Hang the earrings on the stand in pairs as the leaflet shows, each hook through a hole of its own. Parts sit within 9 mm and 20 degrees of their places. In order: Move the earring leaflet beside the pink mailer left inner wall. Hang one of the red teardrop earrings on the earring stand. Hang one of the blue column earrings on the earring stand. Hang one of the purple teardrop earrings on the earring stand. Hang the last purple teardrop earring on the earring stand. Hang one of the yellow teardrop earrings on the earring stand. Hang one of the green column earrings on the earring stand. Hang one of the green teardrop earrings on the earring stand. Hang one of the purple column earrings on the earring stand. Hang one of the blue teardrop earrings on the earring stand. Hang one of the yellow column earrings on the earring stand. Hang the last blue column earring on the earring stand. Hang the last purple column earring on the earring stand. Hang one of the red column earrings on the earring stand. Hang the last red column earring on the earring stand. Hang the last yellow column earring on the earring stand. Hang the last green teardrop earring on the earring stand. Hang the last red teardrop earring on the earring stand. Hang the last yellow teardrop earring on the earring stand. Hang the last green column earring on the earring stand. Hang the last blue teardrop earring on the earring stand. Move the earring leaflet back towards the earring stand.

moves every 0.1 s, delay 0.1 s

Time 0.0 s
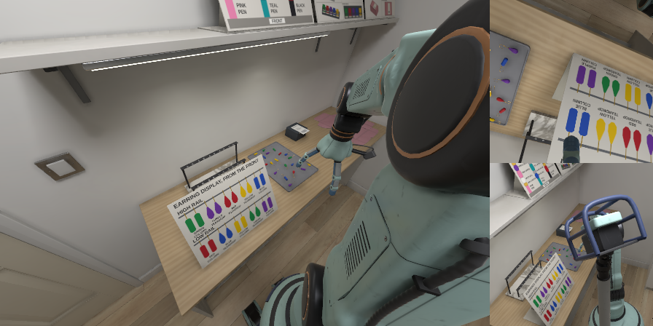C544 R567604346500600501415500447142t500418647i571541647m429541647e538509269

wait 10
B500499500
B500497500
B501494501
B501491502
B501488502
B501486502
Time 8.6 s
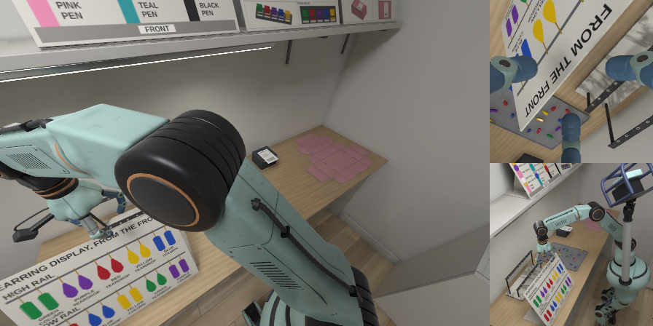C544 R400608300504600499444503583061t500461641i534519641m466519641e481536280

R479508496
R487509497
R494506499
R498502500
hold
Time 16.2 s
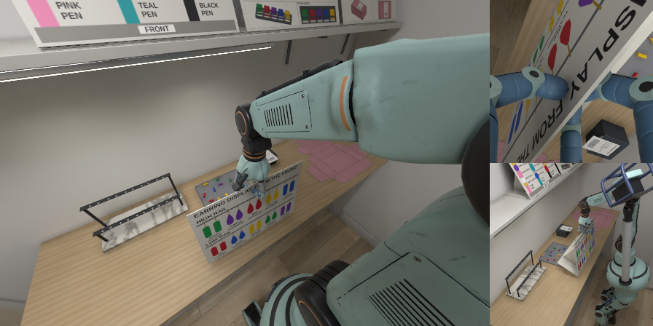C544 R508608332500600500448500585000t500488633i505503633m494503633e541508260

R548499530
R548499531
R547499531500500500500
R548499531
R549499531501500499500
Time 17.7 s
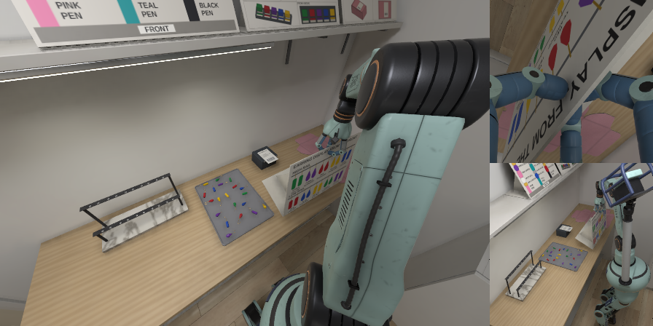C544 R586609379500600500448500585000t500488633i505503633m494503633e552520303

R533513521
R523518516
R508517515
R495514516
R489510517
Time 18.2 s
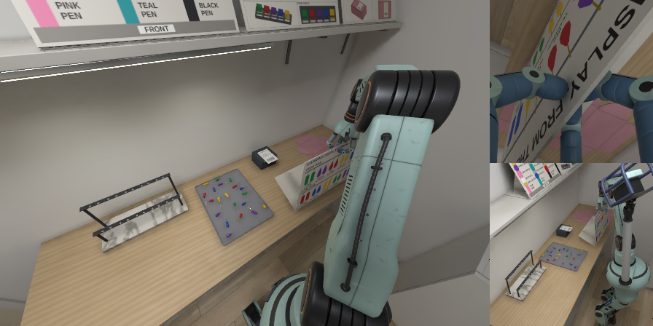C544 R601617391500600500448500586000t500488633i505503633m494503633e562532317

R489507517
R489508517
R489509517
R489510517
R490511517
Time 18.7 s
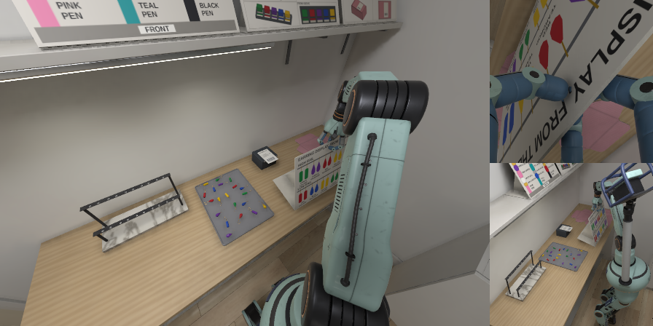C544 R596620400501600500448501585001t500488632i505504633m495504633e562536322

R490511516
R490512515t500510494
R491511514m515490487
R492509512
R495506507
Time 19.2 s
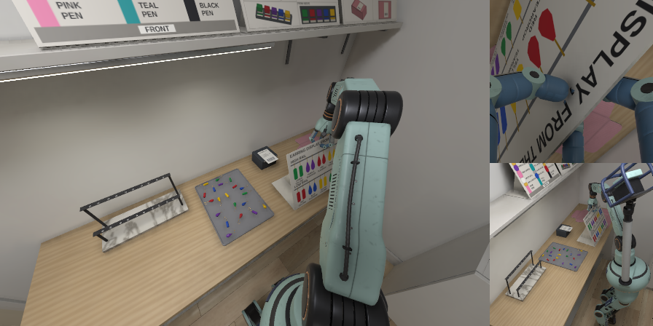C544 R590625409501600500448501585002t500488631i505505634m495506633e561544329

Rt500509495i487490487m513490488
R500502499t500506497i490492491m510492491
Rt500504499i494494494m506494495
R500503499t500503499i495494495m505494495
Rt500499500i500497497m500497497
R500502500t500491501i509503498m490503498
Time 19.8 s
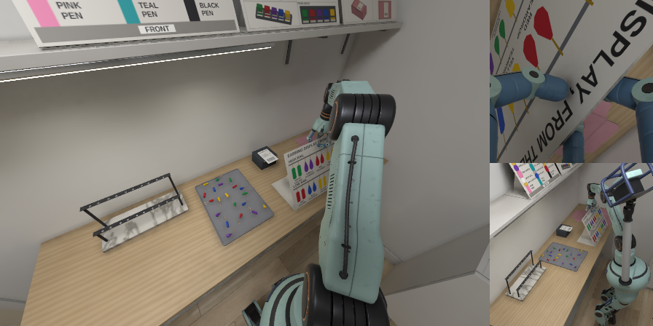C544 R589626411501600500448501585003t500488631i506506634m494506634e561545330

Rt500486503i516507499m484506499
R500501500t500487503i516508499m484507500
R499499501t500493500i513506500m487506500
R499497502i505502500
R498494503m498501500
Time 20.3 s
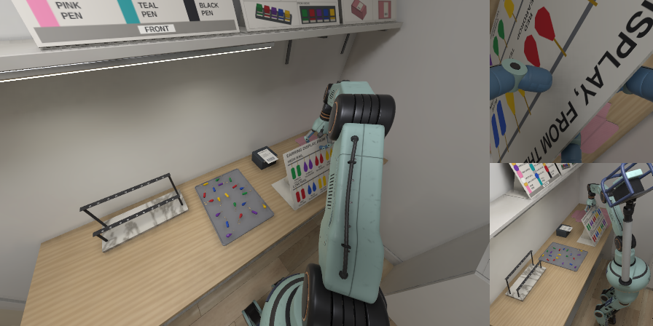C544 R589626411500600500448500585035t500474634i521513632m478512632e561545330

R497491504m501500500
R497488505
R497485506
R497479505
R498476503
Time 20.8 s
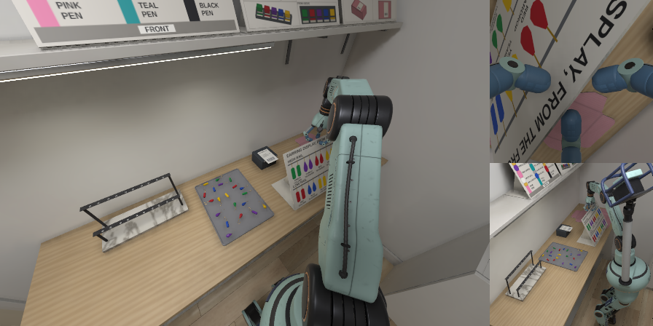C544 R587620413500600500448500586037t500474633i523513633m477513632e560546331

R499484501
hold
hold
hold
hold
R488500495498498501500t500493503i511506508m490506508
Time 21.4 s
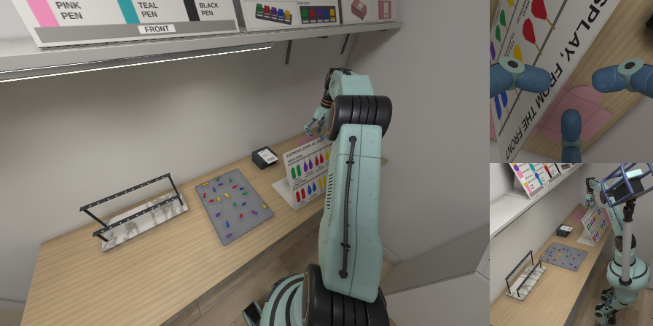C544 R587614414500600500448500585037t500474632i523513633m477513632e560546331

R476500490496496502500t500485511i517510513m483510513
R462500484494493502500t500477514i516509511
R453501479491490502500t500482510i513507507m487507507
R445502476489487502500
R443502475487486502500t500495501
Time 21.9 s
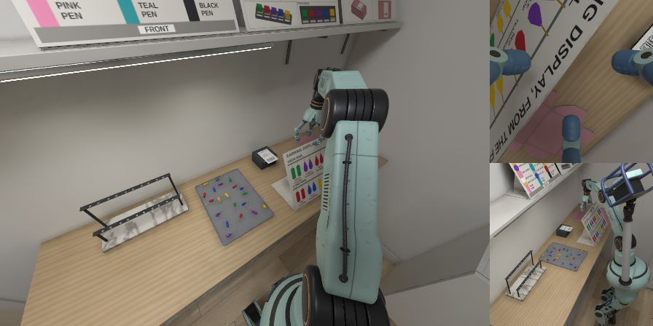C544 R571614407498600491440506579077t500453646i540523645m460523645e553541329

R442502474487484501500t500499499i501501500
R442503474487482501500t500500499
R441503474486482501500
R442504474486481501500
R442505474487481501500
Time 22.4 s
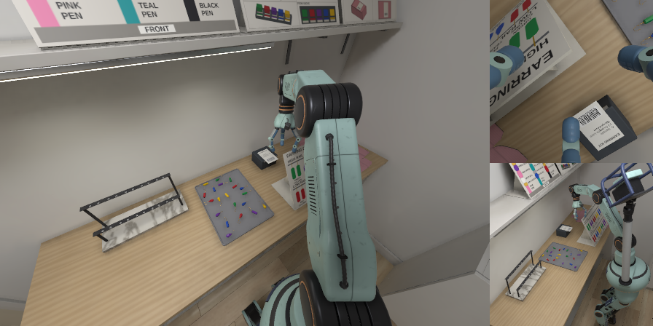C544 R539615393503595468418521553085t500449646i544525647m456525646e538539327

R442504474488481501500
R442504474489480500500
R443505475490481500500
R446506476492483500500
R450505477494484500500
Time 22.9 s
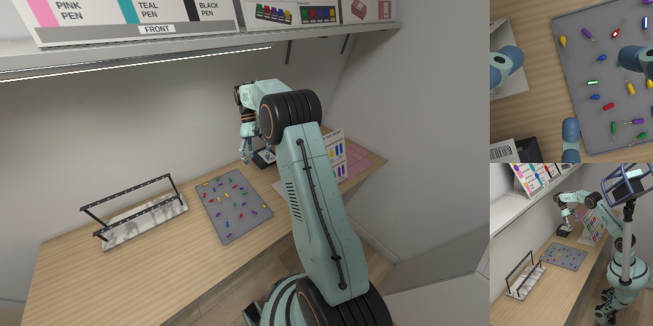C544 R504618376521585451405529511085t500449646i544525646m456525646e517544326

R460504481495488500500
R470504485497492501500
R479502490498494501500
R485501493499496501500
R492501496
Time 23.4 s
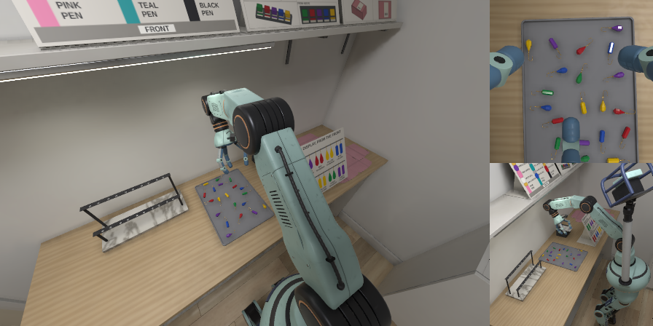C544 R487620368530582451405529490085t500449646i544525646m456525646e507546324

hold
hold
hold
R501509498498500499500t500506500i495497500m506497500
R503519495497500497500t500512494i489494493m511494493
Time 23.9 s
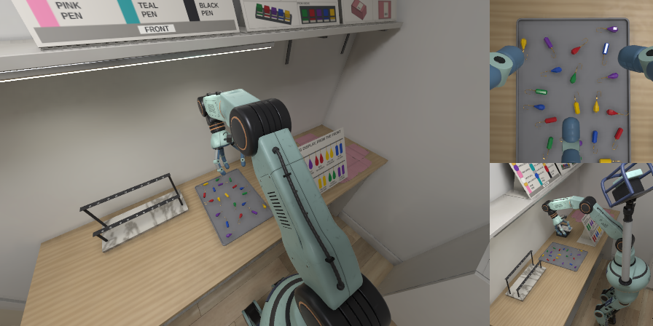C544 R485620367530582451405529490085t500449646i544525646m456525646e507546324

R505528491500504497500t500512493
R506533488506508498500t500511490i488493487m512493487
R507536486513512498500t500512491i490494491m510494491
R507537485517516499500i490494494m510495494
R508535485520519501500i491495498m509495498
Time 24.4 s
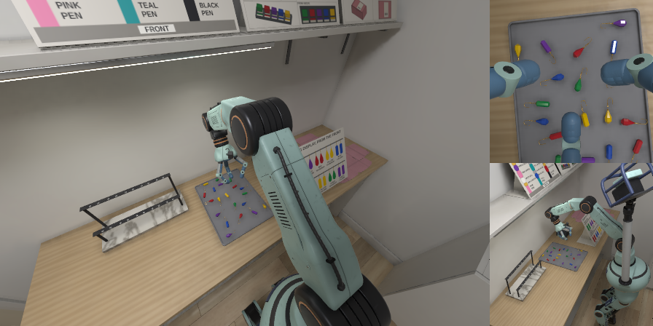C544 R488638361527585455406533507046t500469635i527515634m474515634e509542321

R508532485522521503500t500503499i495497499m505497499
R508531485522522504500t500503500i495497500m505497500
R507531485521523505500t500505500
R507532485520524506500t500503500i499500500m501500500
R508534485518524506500t500506497i494497496m505497496
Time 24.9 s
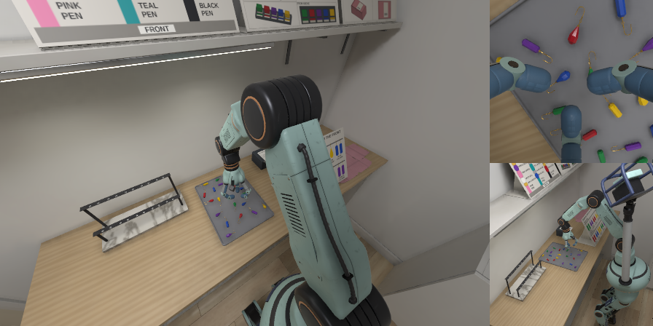C544 R492654354510598481415519550030t500475633i519511633m481511633e514531312

R507533486514521505500t500504500i499499500m501499500
R505530488510516504500t500504498i494496497m506496497
R504526492505510503500t500501501i502501502m499501502
R503521495501505501500
R501516498499502499500
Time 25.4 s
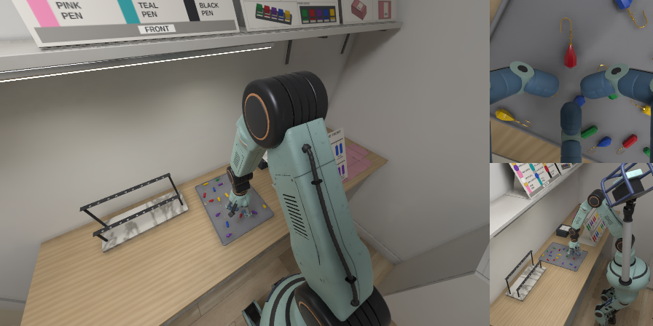C544 R495671348499600502437498578019t500481632i514508631m485508631e514531311

R500512499498500499500
R500506500
hold
R500500500
hold
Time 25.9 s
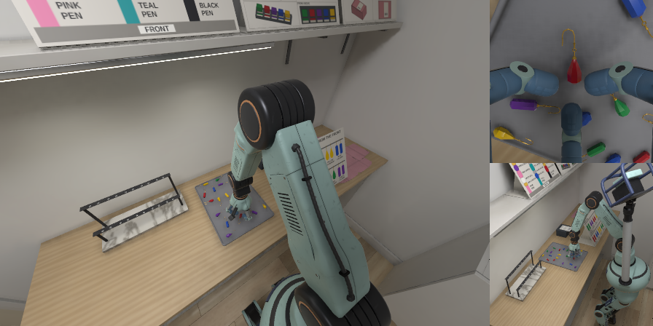C544 R495677347500600500439500579024t500480633i518510633m483510633e512534315

R500501501
R501506505
R501511508
R501514506
R500514502
R500511500
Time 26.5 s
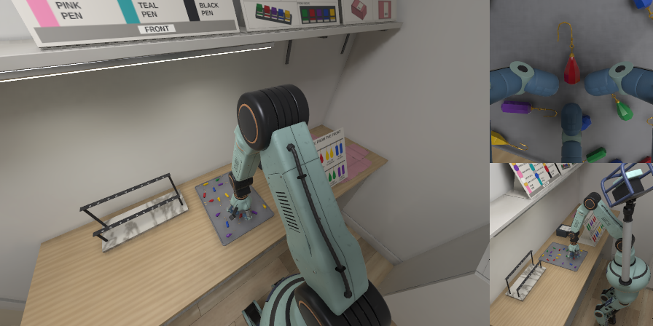C544 R496682349500600500439500579024t500480633i518510633m483510633e511539319

R501506500
R505500498
R508496497
R506497497
R502499499
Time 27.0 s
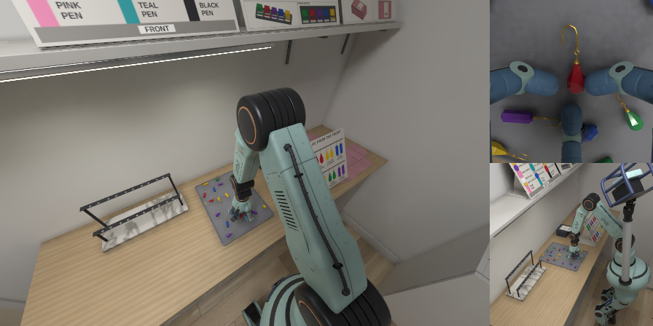C544 R498683349500600500439500579024t500480633i518510633m483510633e512539319

hold
hold
R498502500t500505500i495497500m504497500
R497504501
R497503501t500505500m504497500
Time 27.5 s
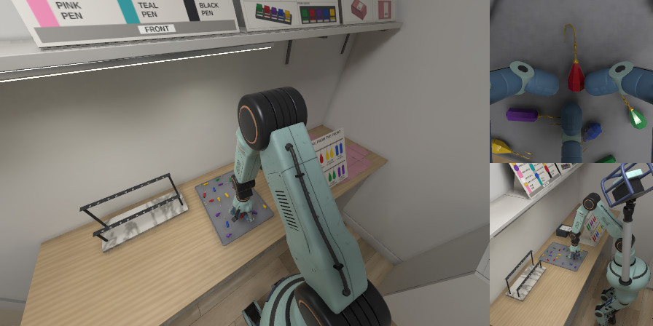C544 R497683349500600500439500579020t500482633i516509633m484509633e511540320

Rt500501499i498499498m503499498
R500501500t500501499i498499498m502499498
Rt500502499i497498498m502499498
Ri498498499
hold
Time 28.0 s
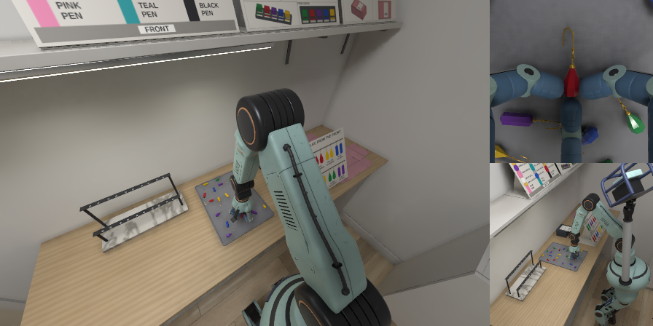C544 R497684349500600500439500579013t500485632i513508632m488507631e511540320

hold
R496488499502499501500
R489476498505497503500
R475468495510495507500
R461465493515493510500
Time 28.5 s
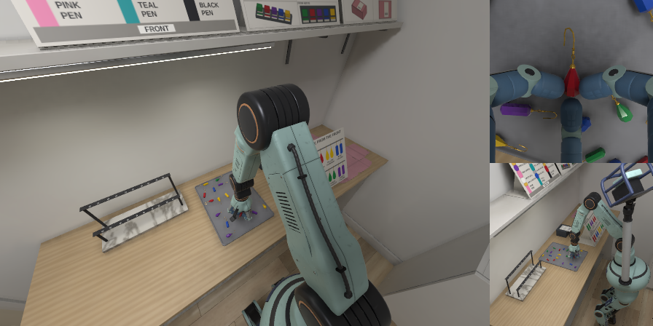C544 R493677348496600506436493577013t500485632i513508632m489506631e512533312

R451466492518491513500
R445469491519489515500
R443473491518491517500
R441475490516496519500
R445479490510509523500
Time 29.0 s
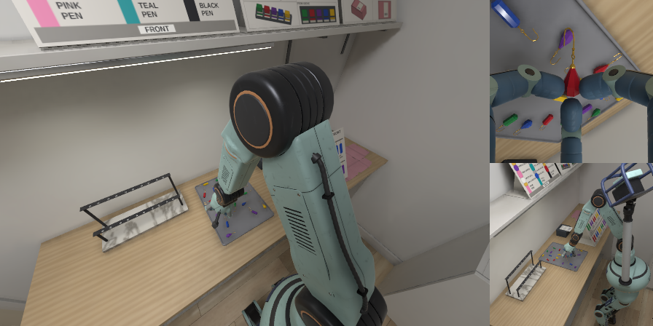C544 R468661346471590533432457559013t500485632i513508632m489506631e510525299

R450482492503522526500
R456485493497529527500
R461487495495531526500
R462487495494532526500
R463488495494531525500
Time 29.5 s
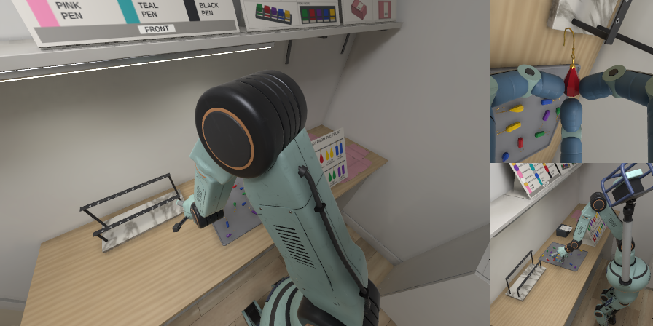C544 R439650342453568556493434574012t500485632i513508632m489506631e498527291

R463488495494531525500
R463488495494531525500
R464488496493530525500t500502498i499497499
R463488496493530526500
R462489496493530526500
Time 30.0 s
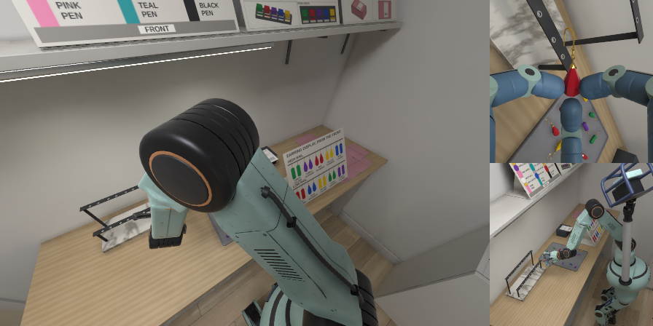C544 R421643340461556573558454567012t500485632i513508632m489506631e487532285

R460489497491530527500
R459489499490529527500
R459489500491526526500
R462491503493521522500
R468495505495514516500
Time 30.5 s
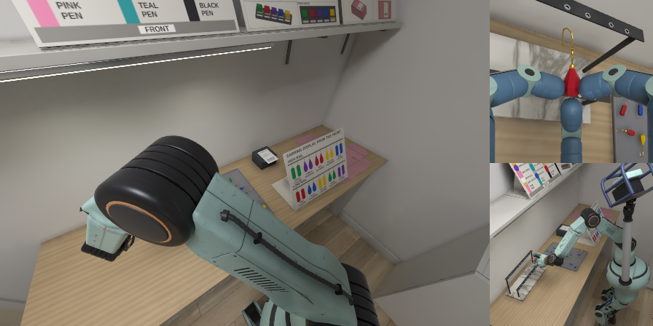C544 R399637339477554581597503525013t500485632i513508632m489506631e475542280

R478499508498507510500
R486501509500502505500
R494501506501500502500
hold
hold
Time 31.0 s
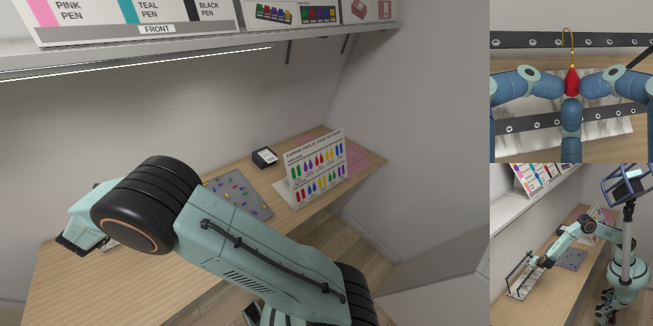C544 R389636343480553582597520511013t500485632i513508632m489506631e469549280

R498509505
R496518510500500499500
R495520512
R495518512500499499500
R496514511
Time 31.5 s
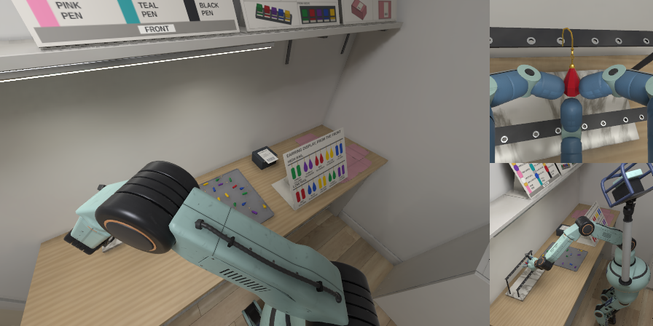C544 R387643347480553582598519511013t500485632i513508632m489506631e466555283

R497509510
R497504506500500501500
hold
hold
hold
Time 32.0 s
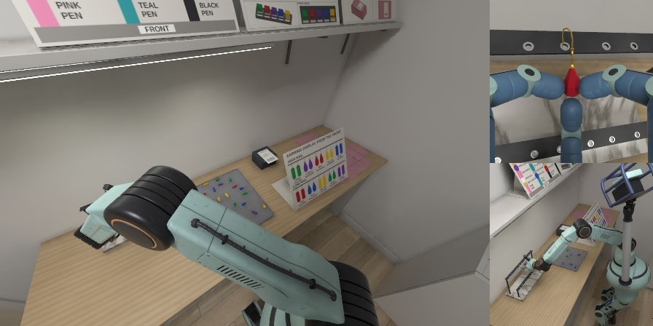C544 R386647350480553582597520511013t500485632i513508632m489506631e465558284

R501502501
R501503503
R501504504
R500504503
R500504502
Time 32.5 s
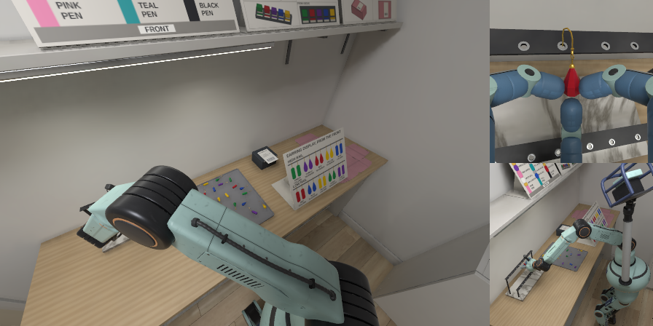C544 R386648351480553582597520511013t500485632i513508632m489506631e465559285

R500503502
hold
hold
hold
R500502499
R500504499
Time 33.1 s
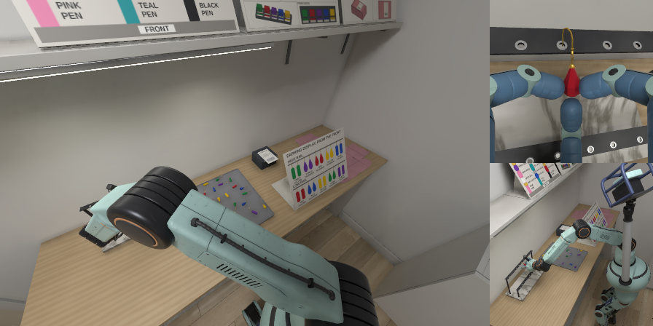C544 R386649352480553582597520511013t500485632i513508632m489506631e464560286

R501505498
R501504497
R501503498
hold
hold
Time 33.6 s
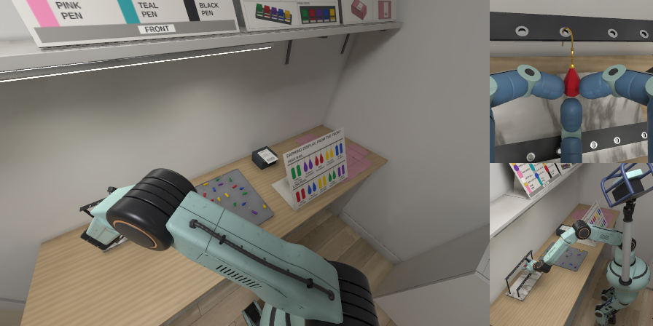C544 R386651351480553582597520511013t500485632i513508632m489506631e464561285

hold
Rt500501499i499499499
Rt500499500i499500500
Rt500498500i502501500m498501500
Rt500496500i504502500m496502500
hold
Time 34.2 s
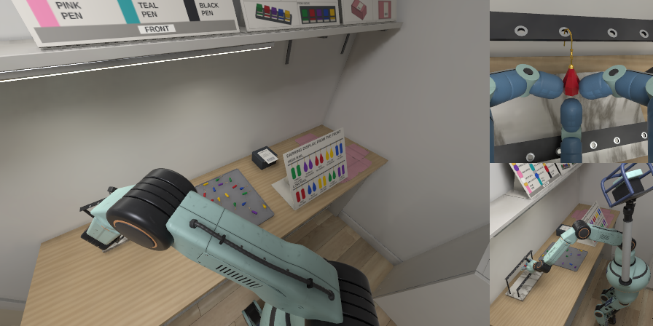C544 R386651351480553582597520511014t500484632i513508632m488507631e464560285

Rm496502501
hold
Rm498502501
R504498495500499499500m498501501
R510495487499498498500
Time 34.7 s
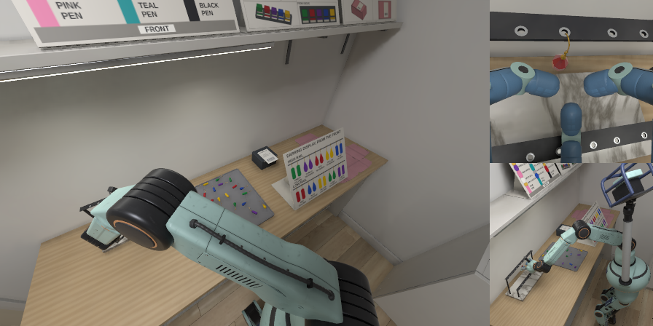C544 R386651351480553582597519512022t500481632i517510632m484509631e464560285

R521497482497495498500t500499501
R535503481494491500500
R546509485489488503500
R552514490483488506500
R555517494477491507500
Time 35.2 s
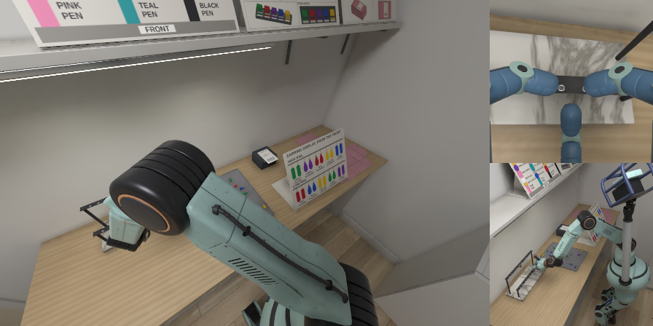C544 R403653342466562571594524524024t500480633i517510632m483510632e473546285

R554517497472497506500
R555516498468503503500
R559516499466508498500
R561515500466510494500
R560514501466510494500
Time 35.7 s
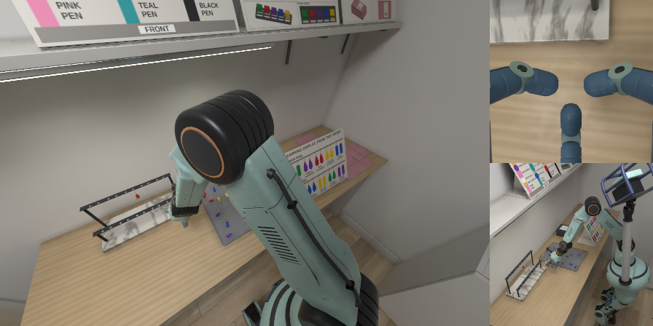C544 R433662339463588530592538504024t500480633i517510632m483510632e493532296

R560513501468511492500
R561513501471511488500
R557513501478506482500
R551513501485499478500
R542512501491495479500
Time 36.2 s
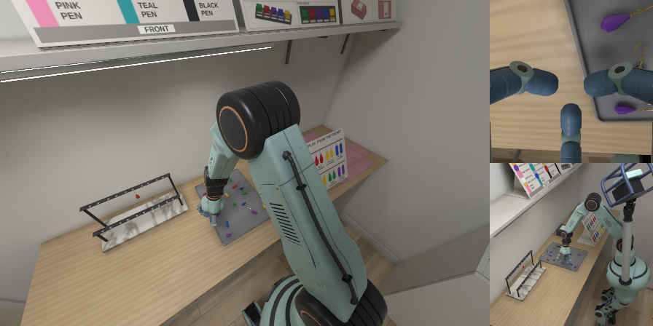C544 R468670337489598485597507476024t500480633i517510632m483510632e504534310

R533513502495496484500
R522514502497499490500
R512513501498500494500
R505510500499500497500
R502505500
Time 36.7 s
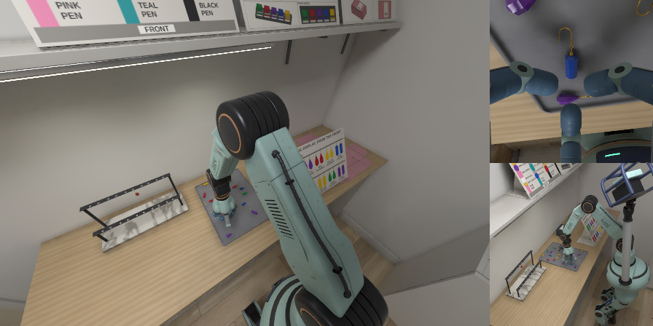C544 R479676337507598479597489479024t500480633i517510632m483510632e502540315

hold
hold
hold
hold
hold
